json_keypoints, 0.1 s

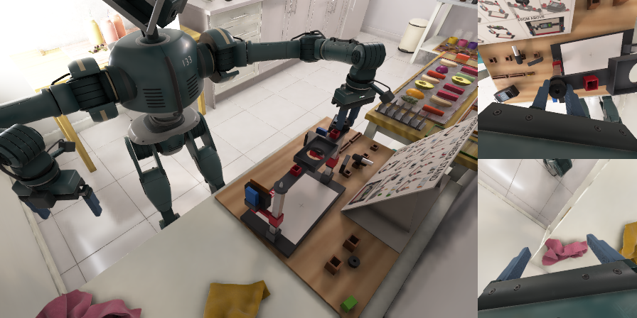R 351 -371 1018, 1 0 -100, 50 87 0, 110. L 499 387 1051, 1 0 -100, -17 -98 0, 29. Base. Camera 854 -231 1544, -59 39 -71, 55 84 0
{"right": {"points": [349.8, -370.3, 1137.7, 318.3, -427.2, 1017.8, 382.8, -314.3, 1017.6]}, "left": {"points": [497.1, 386.8, 1171.5, 494.5, 362.7, 1051.4, 503.1, 411.2, 1051.6]}, "base": [0.0, 0.0, 0.000]}

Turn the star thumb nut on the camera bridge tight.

{"right": {"points": [349.6, -370.1, 1137.5, 318.0, -427.0, 1017.6, 382.5, -314.1, 1017.5]}, "left": {"points": [497.0, 386.7, 1171.5, 494.3, 355.2, 1051.4, 503.2, 418.8, 1051.6]}}
